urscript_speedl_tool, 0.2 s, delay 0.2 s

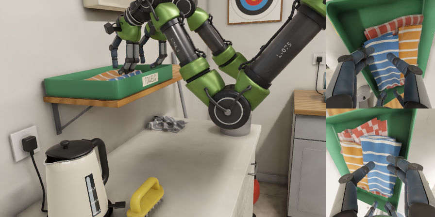R -57 85 974, -33 93 17, 86 37 -36, 26, tips 0 -22 145, 12 21 147, -12 21 146. L -137 82 817, -33 93 17, -66 -36 66, 27, tips 0 22 145, 12 -21 147, -12 -21 146. Base. Camera 482, -1 26 96, 100 5 0

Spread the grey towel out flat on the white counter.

speedl(in_tool([-0.001, -0.002, -0.044, -0.09, -0.02, 0.00]), a=5) # right
rq_move(202) # right
set_thumb([0.000, 0.000, 0.000]) # right
set_index([0.000, 0.000, 0.000]) # right
set_middle([0.000, 0.000, 0.000]) # right
speedl(in_tool([0.003, 0.005, -0.049, 0.10, -0.01, 0.01]), a=5) # left
rq_move(201) # left
set_thumb([0.000, 0.000, 0.000]) # left
set_index([0.000, 0.000, 0.000]) # left
set_middle([0.000, 0.000, 0.000]) # left
set_base([0.000, 0.000, 0.00])
